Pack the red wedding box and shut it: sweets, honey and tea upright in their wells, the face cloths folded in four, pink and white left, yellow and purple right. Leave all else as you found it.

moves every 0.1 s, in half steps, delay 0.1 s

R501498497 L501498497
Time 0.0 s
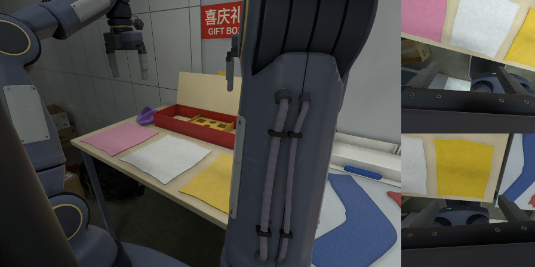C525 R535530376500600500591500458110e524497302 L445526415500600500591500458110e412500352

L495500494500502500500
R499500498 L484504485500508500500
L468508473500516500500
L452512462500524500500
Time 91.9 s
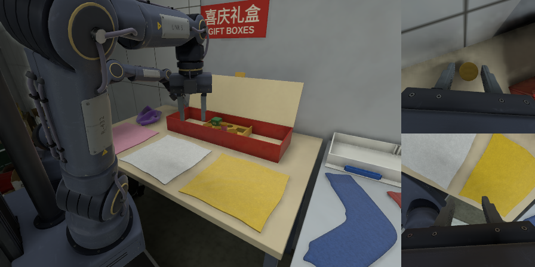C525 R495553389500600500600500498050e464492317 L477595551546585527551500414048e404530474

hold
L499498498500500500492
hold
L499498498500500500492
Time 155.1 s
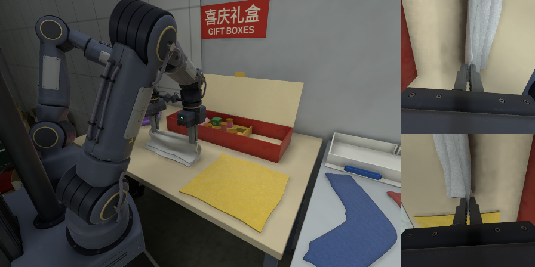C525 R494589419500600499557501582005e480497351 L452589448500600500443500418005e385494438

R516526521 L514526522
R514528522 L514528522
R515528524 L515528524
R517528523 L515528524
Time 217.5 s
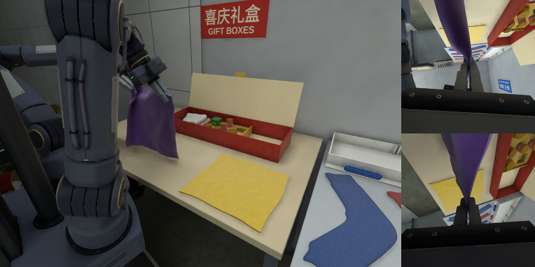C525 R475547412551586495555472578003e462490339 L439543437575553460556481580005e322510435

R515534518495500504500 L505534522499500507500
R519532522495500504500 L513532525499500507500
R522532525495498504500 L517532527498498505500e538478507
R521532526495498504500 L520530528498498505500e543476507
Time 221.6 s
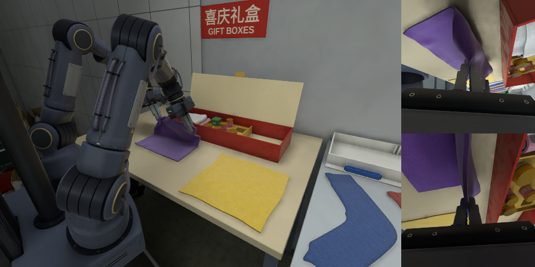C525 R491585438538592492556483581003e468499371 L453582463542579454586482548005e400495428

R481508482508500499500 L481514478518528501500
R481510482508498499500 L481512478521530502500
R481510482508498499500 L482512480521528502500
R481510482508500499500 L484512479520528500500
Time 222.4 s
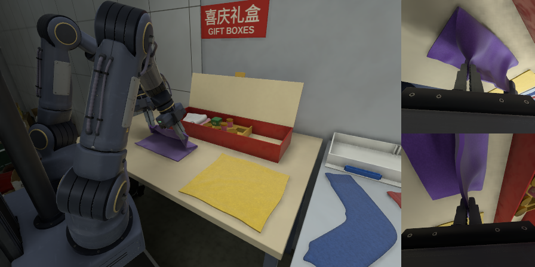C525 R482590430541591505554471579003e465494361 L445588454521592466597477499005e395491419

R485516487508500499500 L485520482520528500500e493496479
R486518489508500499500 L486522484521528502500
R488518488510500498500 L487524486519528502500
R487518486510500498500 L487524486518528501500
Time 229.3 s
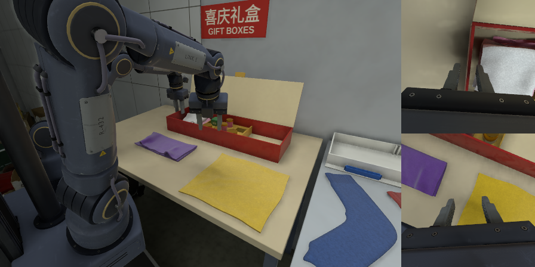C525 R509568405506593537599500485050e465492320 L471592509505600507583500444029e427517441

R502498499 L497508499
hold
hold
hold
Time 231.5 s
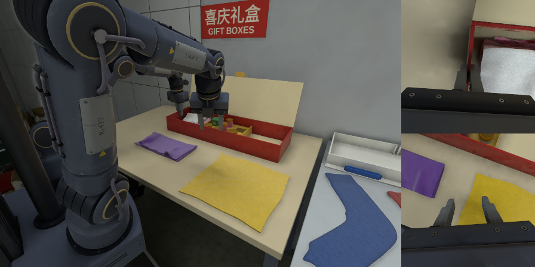C525 R510567405506593537599500484050e465492320 L472594509505600507582500443005e427517440

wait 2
L495498502
L491498504
L484498509
L478498514
L473498519
L470498520
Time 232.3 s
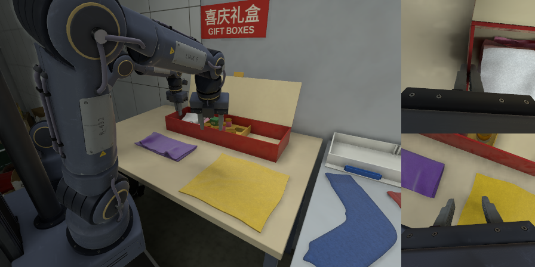C525 R510567405506593537599500484050e465492320 L469594510505600507582500443005e426517441

L466498522
L461498526
L461498526
L461498526
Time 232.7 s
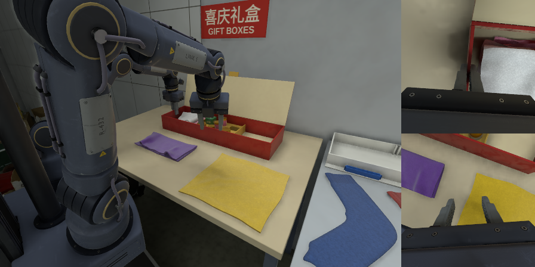C525 R510567405506593537599500484050e465492320 L464594514505600507582500443005e424516443

L461498526
L460498527
L461498526
L461498526
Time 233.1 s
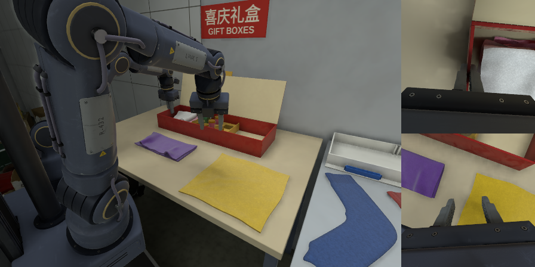C525 R510567405506593537599500484050e465492320 L456594519505600507582500443005e420515447

L461498526
L461498524
L461498524
L461498526e491506515
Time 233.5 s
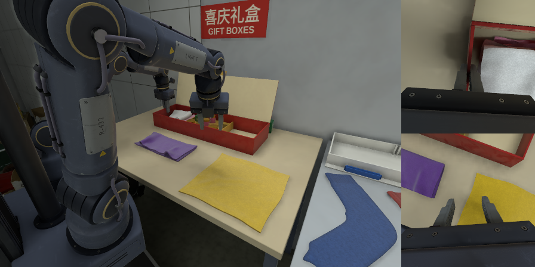C525 R510567405506593537599500484050e465492320 L450594524505600507582500443005e417515450

L461498526
L462498524
L461498524
L461498526
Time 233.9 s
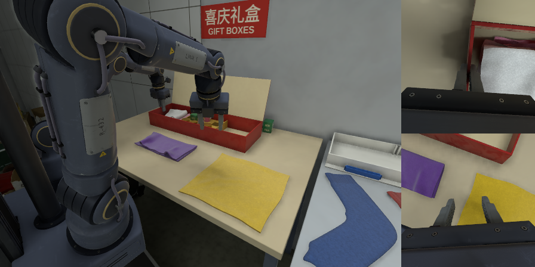C525 R510567405506593537599500484050e465492320 L443594529505600507582500443005e415515453

L461498526
L460498527
L461498524
L462498524
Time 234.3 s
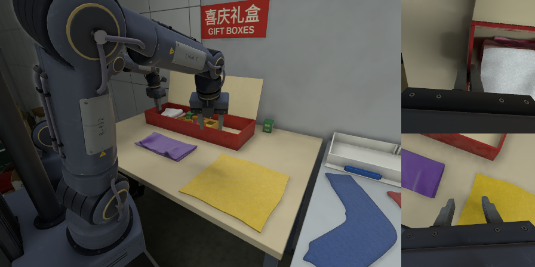C525 R510567405506593537599500484050e465492320 L436594534505600507582500443005e412516456

L464498523
L466498522
L473498517
L477498513
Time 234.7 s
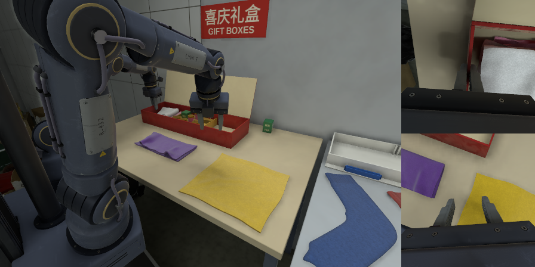C525 R510567405506593537599500484050e465492320 L431594537505600507582500443005e410517459

L481498511
L484498509
hold
hold
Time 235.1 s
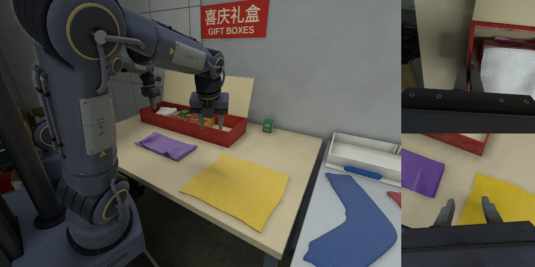C525 R509567406506593537599500484050e465492320 L429594539505600507582500443005e409517460

L497498499500500500500
hold
hold
hold
L499498498
hold
hold
hold
L499498498500500500523
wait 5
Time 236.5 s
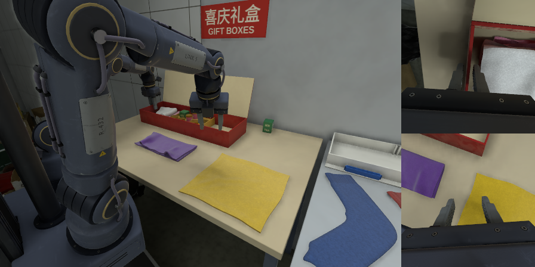C525 R509567406506593537599500484050e465492320 L429594539505600507582500443028e409517460

hold
hold
L496490500
L493480503
L493466503
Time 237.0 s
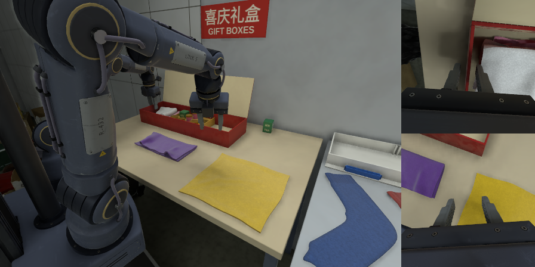C525 R509567406506593537599500484050e465492320 L428592539505600507582500443028e409517460

L497454499
L497446493
L494446483500498500504
L489448466
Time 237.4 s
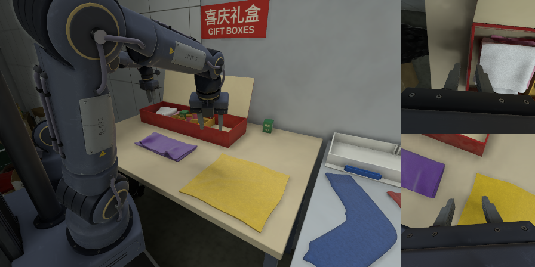C525 R509567406506593537599500484050e465492320 L428581538505600507583500444028e406513458

L482454447500500500509
L477458429
L475462415500502500513e464440426
L477468411500508500500e455446426
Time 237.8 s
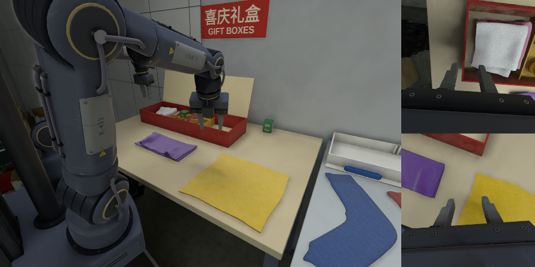C525 R509567405506593537599500484050e465492320 L424572524505600507582500443041e400501445

L480472408502514499500e443450427
L486482407502520499500
L493488407501526497504
L495490406501530497500
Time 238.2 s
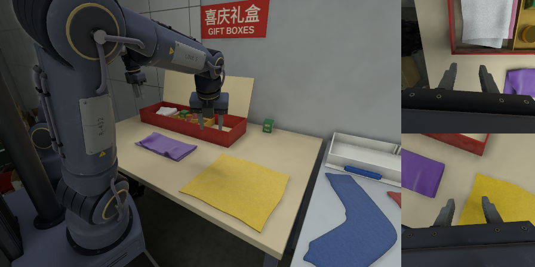C525 R509567405506593537599500484050e465492320 L421568506507599508575500434045e389493433

L495490406501532497500
L496492409501532497500
L496494418502528499503
L497496440502520499500
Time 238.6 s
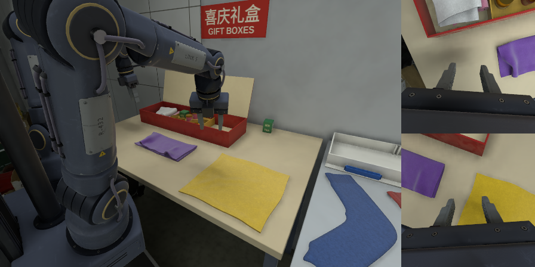C525 R509567405506593537599500484050e465492320 L421567487511599508558500418048e367490425

L498496461500512500500
L499496478500508500500
hold
hold
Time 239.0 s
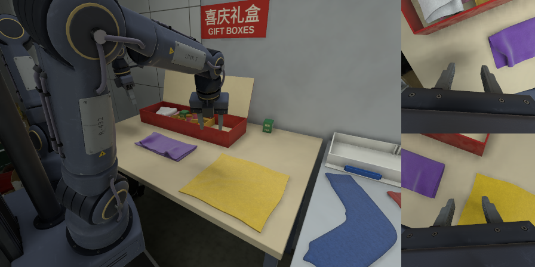C525 R509567406506593537599500484050e465492320 L421566480512599508550500414048e353492428

hold
B500496504
B500486517
B499472534
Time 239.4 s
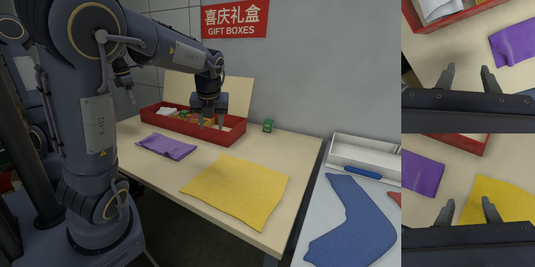C525 R510567407506593537599500486050e468492320 L419566479512599507552500415048e354492425

B499458549
B500448560
L503498497 B501445563
B501445565
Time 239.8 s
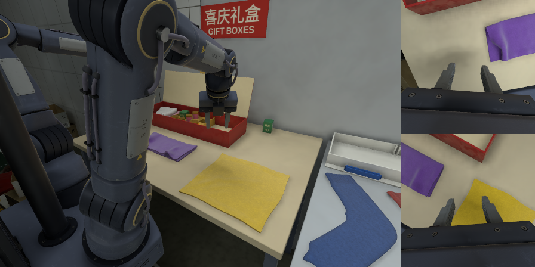C525 R516567410499593537600500502050e489492318 L415566466510599510566500425048e359492403

B501449560
B500459549
B499472533
B499487515
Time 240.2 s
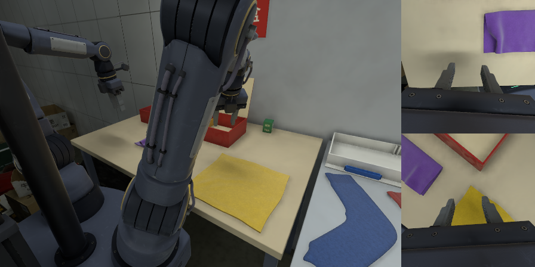C525 R521568415493593537599500517050e507492320 L413566455509599511576501435048e366492384

hold
hold
hold
hold
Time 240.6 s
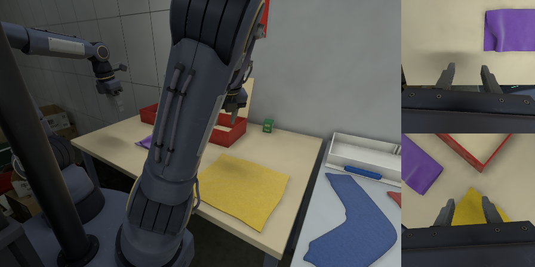C525 R521567415494593537598500518050e508492320 L412566455509599511577500436048e366492383

hold
hold
R511500506500504500500
R524502515502510499504
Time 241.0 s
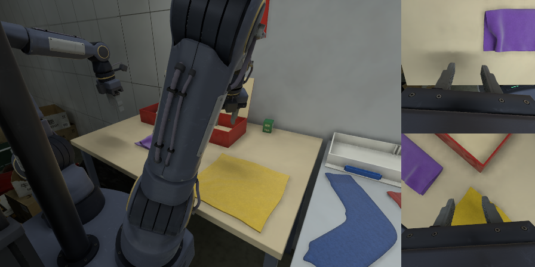C525 R522567416494593537599500517050e508492320 L412566455509599511577500436048e367492383

R546504528504518500500
R561504538504524500508
R573506546504530500500
R579508548504532498504
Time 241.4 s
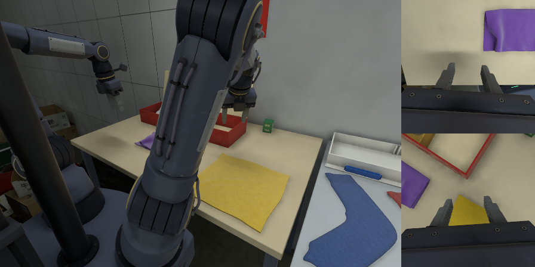C525 R534569424500592540600500500058e510493329 L412566455509599511577500436048e366492383

R581508549504532498500
R582506551506532499503
R578508550506530499500
R571510551505528498500
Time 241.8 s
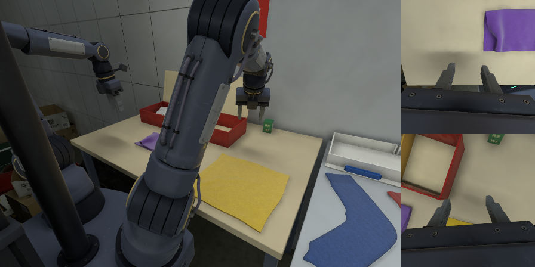C525 R552571435510591541597500476065e512495344 L412566455509599511577500436048e366492384

R560512554505522498500
R549514555505516498500
R544518557504512498500
R537520558504510498500
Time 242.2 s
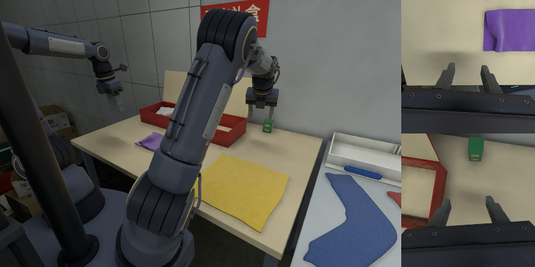C525 R563574448516589542593500463065e516501358 L412566455509599511576500436048e366492384

R535520559504508498500
R535520559505508498500
R536520560505510498500
R535520559504510498500
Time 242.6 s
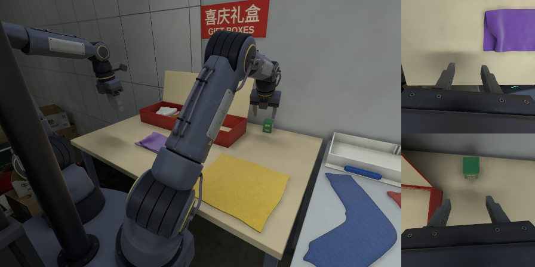C525 R571579461520588543590500457065e519510371 L412566455509599511577500436048e366492384

R534518555503508497500
R530516548503506497500
R523510536504506498500
R514506522
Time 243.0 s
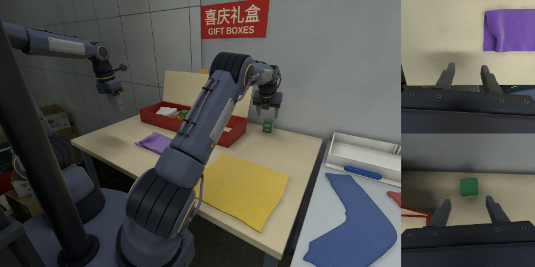C525 R578583472523587543588500452065e522521381 L412566455509599511577500436048e366492384

R507502510
R501500502502500499500
R499498498
hold
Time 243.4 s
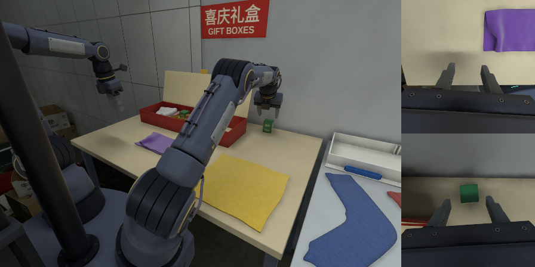C525 R579584473524587544588500452065e522522382 L412566455509599511576500436048e366492384

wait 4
R501496497
hold
R499498498
hold
R500502500
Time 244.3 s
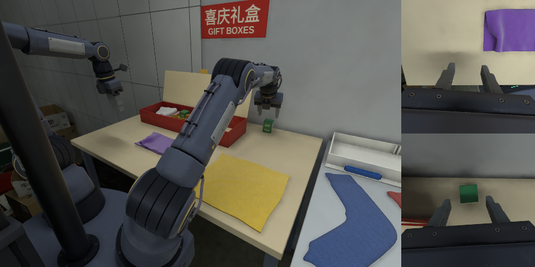C525 R579583473524587544588500452065e522522382 L412566455509599511577500436048e366492384

R501506502
R504512505500500500497
R507520510
R510528513
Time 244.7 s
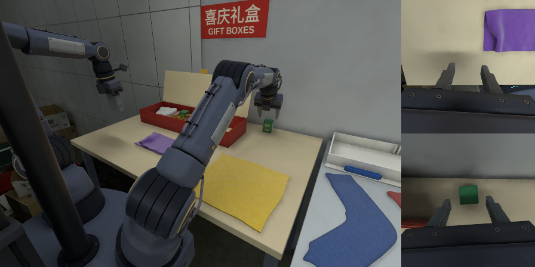C525 R580586475524587544588500452065e523525384 L412566455509599511577500436048e366492384

R511532515
R510532513502500499495
R508530512
R507524510
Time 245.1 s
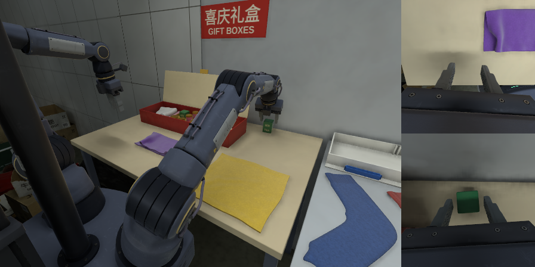C525 R582594478524587544588500452057e525532387 L412566455509599511577500436048e366492384

R507516506
R503510503
hold
hold
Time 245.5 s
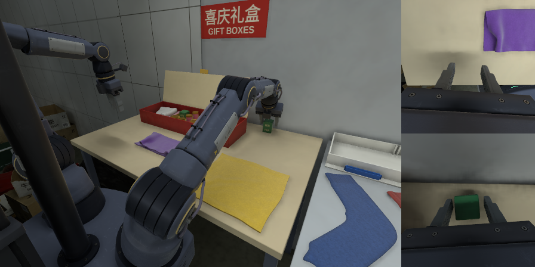C525 R583596479524586544588500452057e526534389 L412566455509599511577500436048e366492384

hold
R499498498500500500492
hold
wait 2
R499498498500500500492
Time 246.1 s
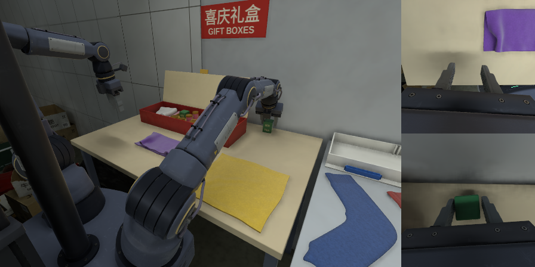C525 R583596479524586544588500452049e526535389 L412566455509599511577500436048e366492384

hold
R499498498500500500492
hold
hold
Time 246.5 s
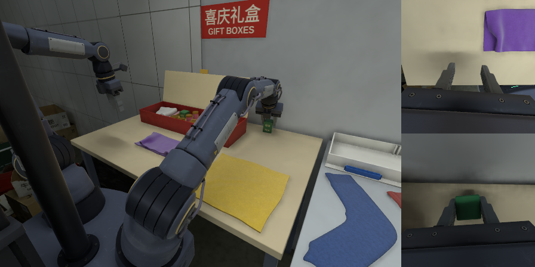C525 R583596479524587544588500452042e526535389 L412566455509599511577500436048e366492384

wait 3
R498490495
R496480491
R493466484
R487456475
R475446463
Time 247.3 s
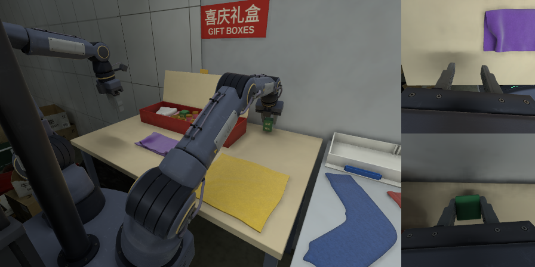C525 R582592477524587544588500452042e525528385 L412566455509599511577500436048e366492384

R463444453
R454440442
R445442437
R439446442
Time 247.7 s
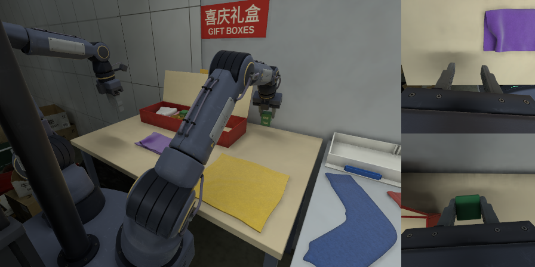C525 R574580467524586544588500452042e518511373 L412566455509599511576500436048e366492384

R431454454498502501500
R420466479498504501500
R412478505498504501500
R409488526500504500500e445486514
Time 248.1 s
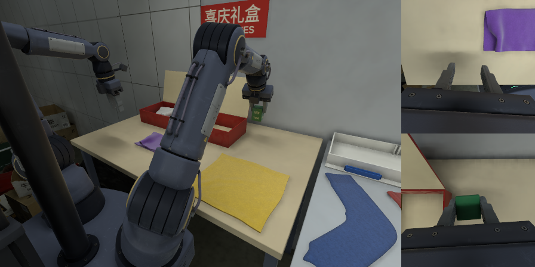C525 R558571459525586544587500450042e508502365 L412566455509599511577500436048e366492383

R408494540500504500500e444496527
R408498553500504500500
R415498559500504500500
R417500564500504500500
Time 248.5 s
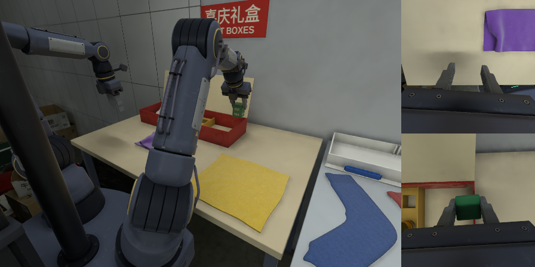C525 R539570469526587543585500448042e497502373 L412566455509599511577500436048e366492384

R419502563500504500500
R420502565
R422502564502502499500
R426504560502504499500
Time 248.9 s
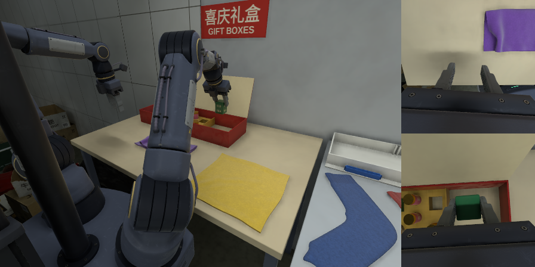C525 R523571481527587542584500446042e490507381 L412566455509599511577500436048e366492384

R431508556
R446520546501502502500
R462530533
R477536522
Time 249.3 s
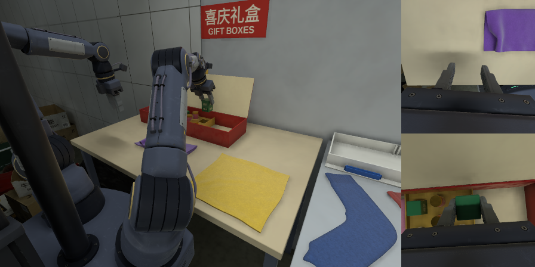C525 R507574494528587541582500443042e481519393 L412566455509599511577500436048e366492384

R485536516
R491530509
R495518504
R498508501
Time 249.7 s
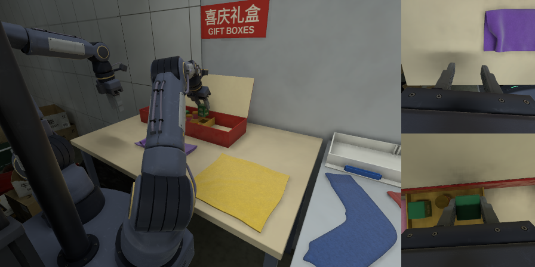C525 R504582498528587541582500443042e480522396 L412566455509599511577500436048e366492384

hold
hold
hold
hold
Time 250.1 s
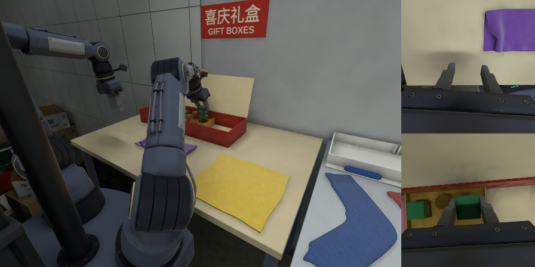C525 R504583498528587541583500444041e480523396 L412566455509599511577500436048e366492384

R506506495
R507514492
R506518493
R503514497
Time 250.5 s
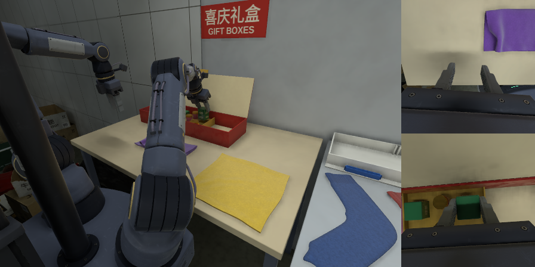C525 R505585497528587541583500444041e480522396 L412566455509599511577500436048e366492384

R501508497
R501502497
hold
hold
hold
